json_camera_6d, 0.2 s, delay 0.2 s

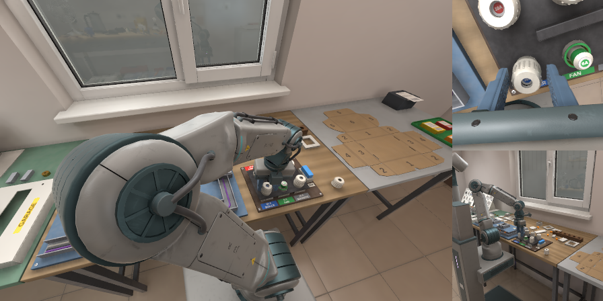R 142 124 568, 0 71 70, 100 -1 1, 45. Base. Camera 550, 0 -71 -70
{"arm": {"position": [0.142, 0.124, 0.568], "rotation": [-0.015, -0.700, 0.714, 1.000, -0.009, 0.013], "gripper": 0.045}, "base": [0.000, 0.000, 0.000]}

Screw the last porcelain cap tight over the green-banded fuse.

{"arm": {"position": [0.141, 0.117, 0.561], "rotation": [-0.684, -0.511, 0.520, 0.729, -0.479, 0.489], "gripper": 0.045}, "base": [0.000, 0.000, 0.000]}
